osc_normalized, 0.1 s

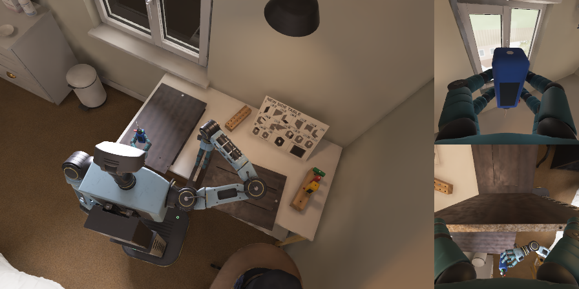R 359 -242 1162, 0 0 -100, -100 8 0, 112, tips 19 -95 112, 19 94 113, -19 94 113, -19 -95 113. L 409 155 952, 93 25 26, -26 97 -2, 34, tips 18 27 131, 19 -23 129, -19 -24 129, -19 27 132. Base. Camera -172 -333 2448, 41 4 -91, 27 -96 8

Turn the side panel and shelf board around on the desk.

[-0.002, 0.003, -0.027, 0.000, 0.000, 0.000, -1.00, 0.000, 0.000, 0.000, 0.000, 0.000, 0.000, 0.000, 0.000, 0.000, 0.000, 0.000, 0.000, 0.000, 0.000, 0.000, 0.000, 0.000, 0.000, 0.65, 0.000, 0.000, 0.000, 0.000, 0.000, 0.000, 0.000, 0.000, 0.000, 0.000, 0.000, 0.000, 0.000, 0.000, 0.000]
